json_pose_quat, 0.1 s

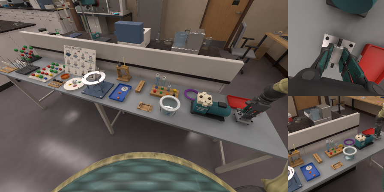R 551 -728 70, -1 0 -100, 94 -33 -1, 28. Base. Head 0 46. Camera 131 -2 693, 70 0 -72, 0 -100 0
{"arm": {"position": [0.551, -0.728, 0.070], "rotation": [0.003, -0.815, -0.580, 0.002], "gripper": 0.028}, "base": [0.000, 0.000, 0.000], "head": [0.001, 0.801]}

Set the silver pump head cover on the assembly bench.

{"arm": {"position": [0.551, -0.727, 0.049], "rotation": [0.002, -0.815, -0.580, 0.002], "gripper": 0.015}, "base": [0.000, 0.000, 0.001]}
